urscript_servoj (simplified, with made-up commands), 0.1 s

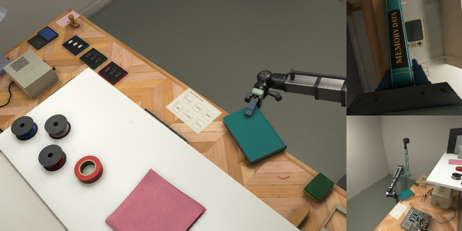R joints 30 75 85 108 89 -93 -16, 726 -145 16, 46 89 -1, 0 1 100, 39. Camera 891 733 1297, 10 -58 -81, -99 1 -13
servoj([0.5316, 1.3038, 0.085, 0.108, 1.5508, -1.6209, -0.2723])
rq_move(148)

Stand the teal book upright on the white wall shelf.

servoj([0.5294, 1.3033, 0.085, 0.108, 1.5513, -1.6189, -0.2727])
rq_move(151)
